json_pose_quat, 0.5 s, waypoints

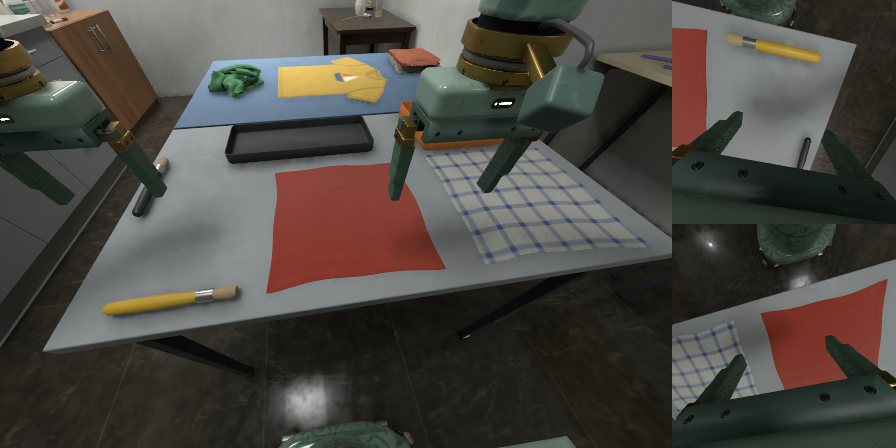R 446 -165 162, 0 0 -100, 0 100 0, 110. L 505 266 145, 0 0 -100, 0 100 0, 110. Base. Camera 249 -9 348, 62 -7 -78, -11 -99 0
{"right": {"position": [0.446, -0.165, 0.162], "rotation": [0.001, 0.000, -1.000, 0.000], "gripper": 0.110}, "left": {"position": [0.505, 0.266, 0.145], "rotation": [0.001, 0.001, -1.000, 0.000], "gripper": 0.110}, "base": [0.000, 0.000, 0.000]}

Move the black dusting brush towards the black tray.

{"right": {"position": [0.445, -0.165, 0.162], "rotation": [0.000, 0.000, -1.000, 0.000]}, "left": {"position": [0.504, 0.266, 0.145], "rotation": [0.000, 0.001, -1.000, 0.000]}, "base": [0.039, -0.046, 0.006]}
